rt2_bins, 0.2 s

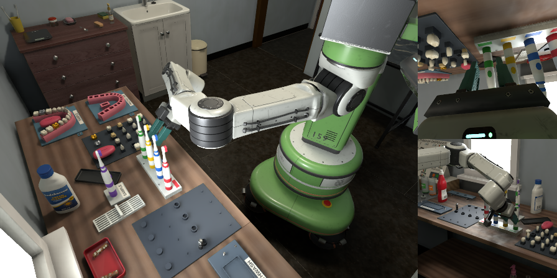R 566 -482 83, 66 -25 -71, 36 93 1, 37. Camera 1027 38 711, -61 -39 -68, -55 84 1

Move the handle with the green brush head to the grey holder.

0 135 125 128 128 128 128 154
